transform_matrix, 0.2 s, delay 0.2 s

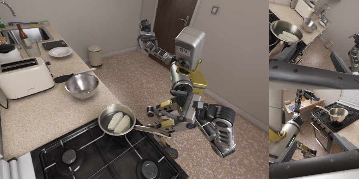R 310 -63 1146, -27 83 -48, 93 35 8, 110. L 195 393 1104, 81 -48 -33, -35 -85 39, 103. Camera 344 809 1521, 2 -75 -67, -99 -12 10
right matrix: -0.240 0.932 -0.272 0.310 0.425 0.353 0.834 -0.063 0.873 0.084 -0.481 1.146; gripper: 0.110
left matrix: 0.465 -0.348 0.814 0.195 0.203 -0.853 -0.481 0.393 0.862 0.388 -0.326 1.104; gripper: 0.103

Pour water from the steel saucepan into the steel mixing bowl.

left matrix: 0.480 -0.211 0.852 0.196 0.467 -0.761 -0.451 0.404 0.743 0.614 -0.267 1.101; gripper: 0.098
